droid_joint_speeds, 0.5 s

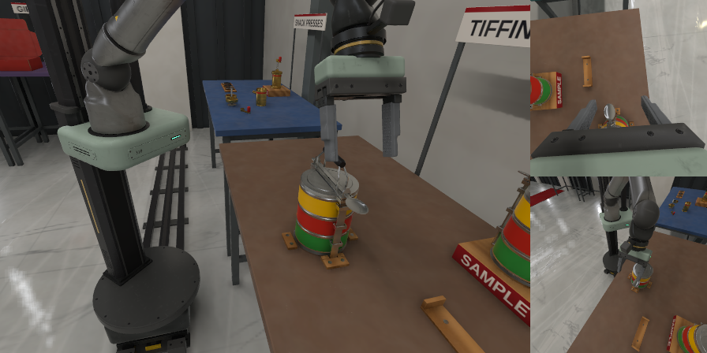R joints -13 46 -29 65 6 54 38, 744 -95 277, 29 -29 -91, -72 -70 0, 80. Torso joints 530. Base. Camera 804 -472 428, -43 76 -48, 86 51 4

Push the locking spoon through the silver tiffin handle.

done
